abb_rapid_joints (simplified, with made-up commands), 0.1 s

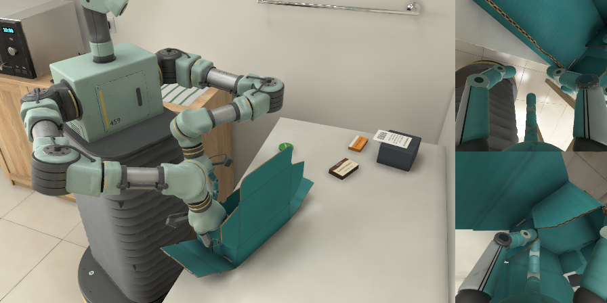R joints 97 21 -108 87 -101 69 114, 566 -31 51, 11 26 -96, -37 91 20, 69, tips 0 2 142, 95 55 129, -9 13 144. L joints 86 23 -94 128 -150 109 55, 423 42 52, 32 -5 -95, 91 -26 32, 56, tips 0 36 147, 31 -18 147, -31 -18 147. Torso joints 252. Base. Camera 1151 -507 848, -62 55 -56, 67 74 -3
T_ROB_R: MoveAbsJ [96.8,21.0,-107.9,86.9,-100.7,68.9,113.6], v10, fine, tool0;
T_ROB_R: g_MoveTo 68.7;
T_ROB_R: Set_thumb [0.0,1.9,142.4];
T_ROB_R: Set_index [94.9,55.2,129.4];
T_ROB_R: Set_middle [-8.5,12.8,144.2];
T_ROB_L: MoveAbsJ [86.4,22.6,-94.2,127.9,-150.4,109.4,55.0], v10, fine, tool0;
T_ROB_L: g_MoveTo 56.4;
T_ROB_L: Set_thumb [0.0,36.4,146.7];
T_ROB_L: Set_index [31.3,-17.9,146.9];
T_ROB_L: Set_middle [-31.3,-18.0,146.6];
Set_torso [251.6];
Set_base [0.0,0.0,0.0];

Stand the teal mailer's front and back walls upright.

T_ROB_R: MoveAbsJ [96.4,21.0,-108.2,84.1,-100.7,69.0,112.9], v150, fine, tool0;
T_ROB_R: g_MoveTo 54.1;
T_ROB_R: Set_thumb [0.0,13.0,134.4];
T_ROB_R: Set_index [87.4,50.5,136.8];
T_ROB_R: Set_middle [0.4,-1.5,137.0];
T_ROB_L: MoveAbsJ [86.3,22.7,-93.7,124.2,-148.8,106.7,50.9], v150, fine, tool0;
T_ROB_L: g_MoveTo 55.8;
T_ROB_L: Set_thumb [0.0,36.0,147.0];
T_ROB_L: Set_index [31.0,-17.7,146.8];
T_ROB_L: Set_middle [-31.7,-17.9,146.4];
Set_base [-10.1,-6.3,1.3];
